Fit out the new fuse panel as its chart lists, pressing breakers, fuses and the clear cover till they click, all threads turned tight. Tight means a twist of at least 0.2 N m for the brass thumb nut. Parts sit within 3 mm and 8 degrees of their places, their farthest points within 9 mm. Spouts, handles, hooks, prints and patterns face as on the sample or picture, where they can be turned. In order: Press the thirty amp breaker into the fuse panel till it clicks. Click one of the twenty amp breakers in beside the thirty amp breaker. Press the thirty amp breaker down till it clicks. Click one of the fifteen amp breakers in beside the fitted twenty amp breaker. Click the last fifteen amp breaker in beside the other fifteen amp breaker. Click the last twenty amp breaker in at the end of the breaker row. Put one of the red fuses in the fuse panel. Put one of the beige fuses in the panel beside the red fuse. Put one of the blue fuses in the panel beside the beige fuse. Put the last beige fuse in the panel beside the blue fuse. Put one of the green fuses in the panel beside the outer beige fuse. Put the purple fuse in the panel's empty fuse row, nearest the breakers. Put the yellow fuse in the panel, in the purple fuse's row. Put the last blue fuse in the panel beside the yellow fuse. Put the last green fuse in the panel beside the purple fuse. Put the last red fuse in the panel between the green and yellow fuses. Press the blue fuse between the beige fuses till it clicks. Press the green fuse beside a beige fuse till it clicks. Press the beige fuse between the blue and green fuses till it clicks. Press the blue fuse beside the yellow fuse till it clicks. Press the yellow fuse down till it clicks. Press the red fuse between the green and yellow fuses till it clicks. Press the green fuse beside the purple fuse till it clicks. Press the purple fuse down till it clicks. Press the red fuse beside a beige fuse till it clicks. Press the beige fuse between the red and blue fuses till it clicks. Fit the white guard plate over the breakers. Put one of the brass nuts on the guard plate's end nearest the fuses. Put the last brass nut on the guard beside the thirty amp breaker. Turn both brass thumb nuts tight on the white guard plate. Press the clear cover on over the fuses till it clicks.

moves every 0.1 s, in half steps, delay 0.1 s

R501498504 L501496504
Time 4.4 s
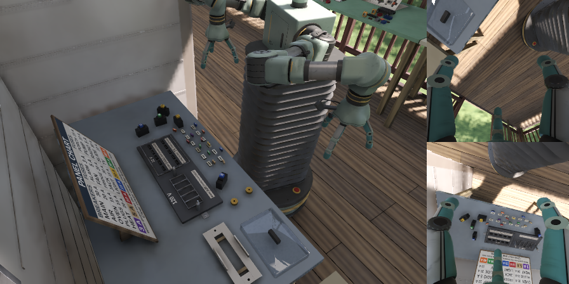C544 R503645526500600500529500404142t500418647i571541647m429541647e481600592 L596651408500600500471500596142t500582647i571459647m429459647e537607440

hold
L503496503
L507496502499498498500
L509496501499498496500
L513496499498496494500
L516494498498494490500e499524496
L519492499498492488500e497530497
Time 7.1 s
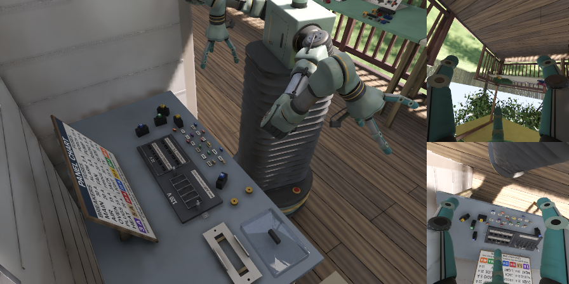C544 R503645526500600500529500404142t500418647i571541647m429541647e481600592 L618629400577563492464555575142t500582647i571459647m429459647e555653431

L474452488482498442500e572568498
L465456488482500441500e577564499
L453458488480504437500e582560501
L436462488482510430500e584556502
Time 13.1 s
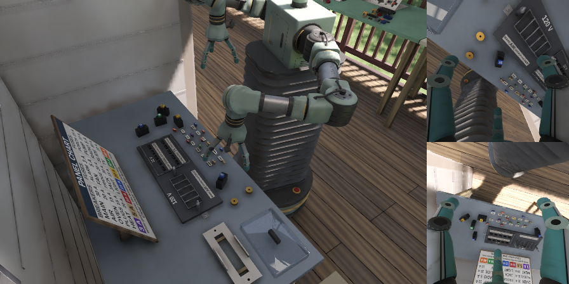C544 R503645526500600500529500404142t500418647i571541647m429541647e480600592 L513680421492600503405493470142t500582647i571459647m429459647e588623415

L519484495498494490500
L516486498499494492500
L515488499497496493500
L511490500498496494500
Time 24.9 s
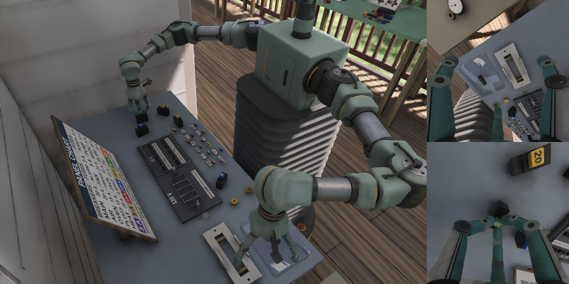C544 R411711521501600500542500409015t500485646i514507646m486507646e462636569 L532677338500600500415500447142t500582647i571459647m429459647e603621346

Ri489495495m511495495
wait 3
R501492502
R501468502
R502438499
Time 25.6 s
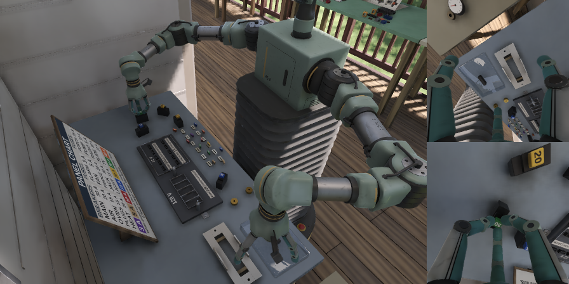C544 R411710521501600500542499409014t500486646i514507646m486507646e462636569 L532677338500600500415500447142t500582647i571459647m429459647e603621346

R505410492
R514398480
R533408447503498501500e488454479
R554430411e480462458
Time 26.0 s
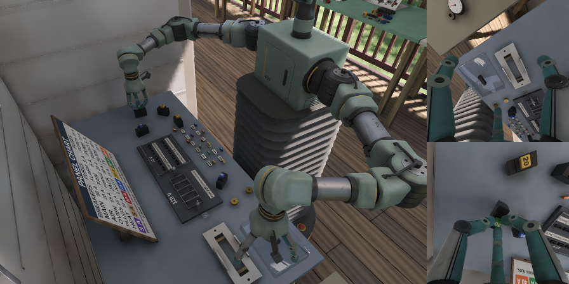C544 R412699520501600500542500409014t500486646i514507646m486507646e461630570 L532677338500600500415500447142t500582647i571459647m429459647e603621346

R572458381504496500500
R581478364504496499500i488496494
R585490357504496499500
R586494354504496499500
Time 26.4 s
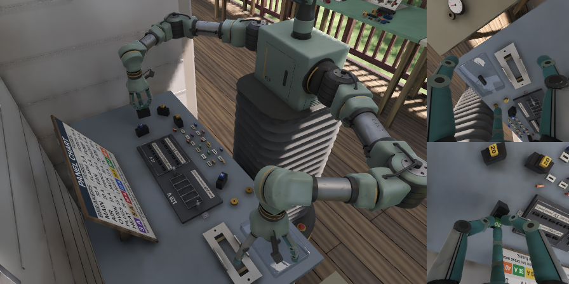C544 R421691504500600502543502410014t500486646i513507646m486507646e458625563 L532677338500600500415500447142t500582647i571459647m429459647e603622346

R588496353504496500500
R588496355504494499500m512495494
R588496355
R588496355502496499500
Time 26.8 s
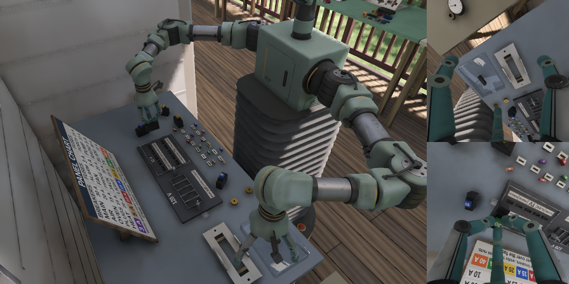C544 R435690480500600505545504411014t500486646i513508646m486507647e454626545 L532677338500600500415500447142t500582647i571459647m429459647e603622346

R588498355504496500500
R588498353504494500500
R588498355
R586496356502496499500
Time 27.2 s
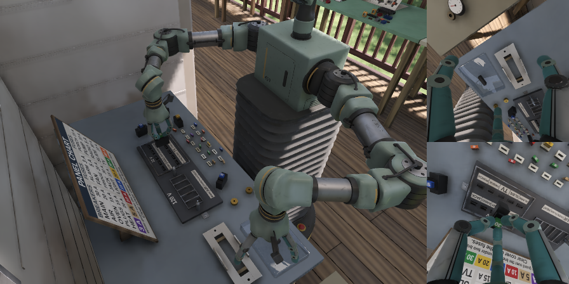C544 R448690456501600507548506412014t500486646i513508646m486507646e454627523 L532677338500600500415500447142t500582647i571459647m429459647e603622346

R586496356502496499500
R586496356503496501500
R586496356503494501500
R586496356503494501500m513496494
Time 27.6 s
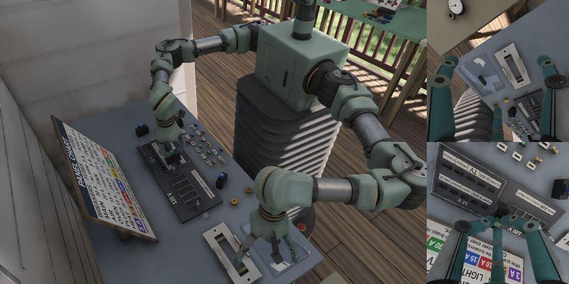C544 R462690432501600509550507414014t500486646i513508646m486507646e460627498 L532677338500600500415500447142t500582647i571459647m429459647e603622346

R585500358503496501500
R584508365503496501500
R568528391
R550548423
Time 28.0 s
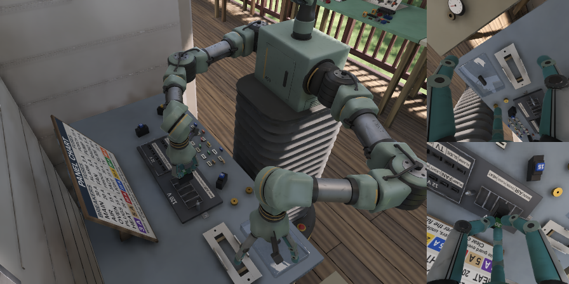C544 R475691409500599511552510415014t500486646i513508646m486508647e475627473 L532677337500600500415500447142t500582647i571459647m429459647e603622346

R529560457500498500500
R514562482
R507546495
hold
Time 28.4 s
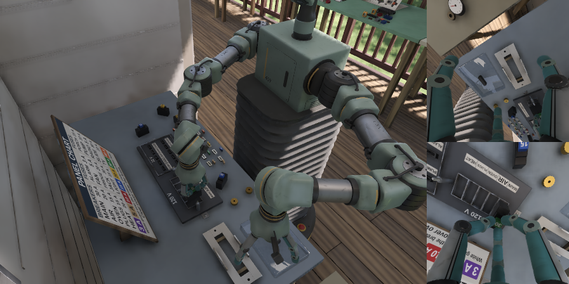C544 R482700398500599513553510416014t500486646i513508646m486508647e488632462 L532677338500600500415500447142t500582647i571459647m429459647e603622346

hold
hold
hold
hold
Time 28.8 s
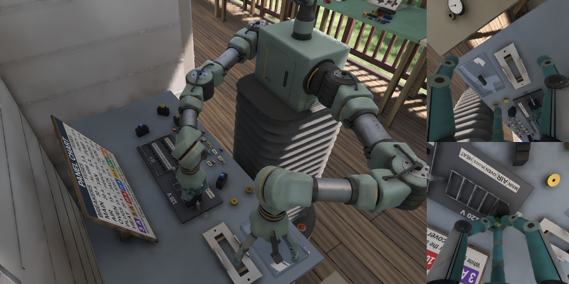C544 R482703398500599512553510416014t500486646i513508646m486508647e489634461 L532677338500600500415500447142t500582647i571459647m429459647e603622346

hold
hold
R501496508
hold
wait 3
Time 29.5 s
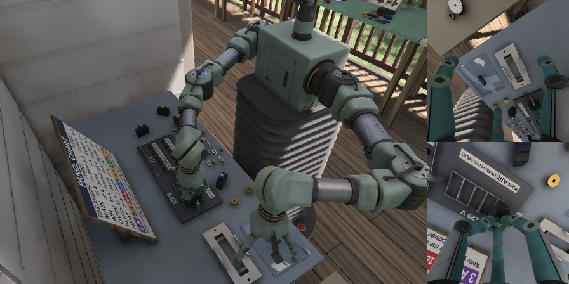C544 R482703398500599512553510416014t500486646i513508646m486508647e489635461 L532677338500600500415500447142t500582647i571459647m429459647e603622346

R502498506498502501500
R501500504496502501500
R501502502
R502504499
R501506497498500501500
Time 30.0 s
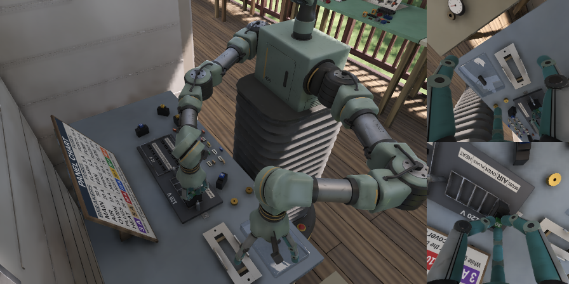C544 R482704398500599511553509415014t500486646i513508646m486508647e488635462 L532677338500600500415500447142t500582647i571459647m429459647e603622346

R500506500496500500500
R499506509489500500500
R500504517482500498500
R502504521480500499500
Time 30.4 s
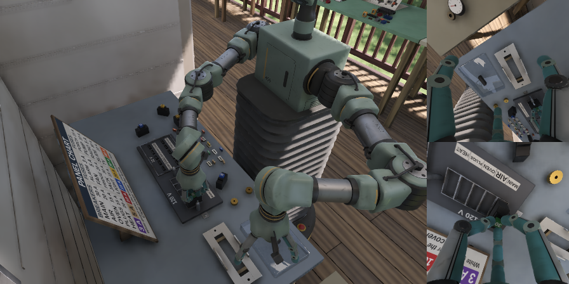C544 R482705397500600509553508415014t500486646i513508646m486508647e487636463 L532677337500600500415500447142t500582647i571459647m429459647e603622346

R501504519482500498500
R502502512487500499500
hold
Rt500505497i488496494m513495493
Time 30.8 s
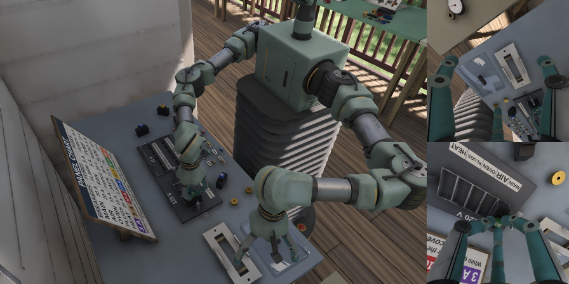C544 R481706400500600499553499415014t500486646i513508646m486508647e479639471 L532677338500600500415500447142t500582647i571459647m429459647e603622346

R501498504
hold
hold
hold
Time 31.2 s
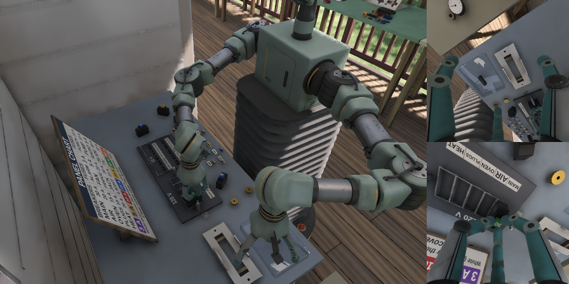C544 R482707399501600498553498415014t500486645i513508646m487508646e479639472 L532677337500600500415500447142t500582647i571459647m429459647e603622346

R501504504t500507497i486496493m514495492
R502514506i485495493m515494492
R502522506t500508497
R503528507t500507497
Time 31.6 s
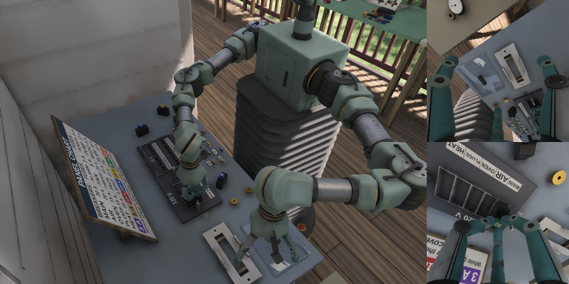C544 R482707400501600498553498415014t500486645i513508646m487508646e479640472 L532677338500600500415500447142t500582647i571459647m429459647e603622346

R501534508
R499538509t500508496i487492493m513492493
R501538508
R501534508
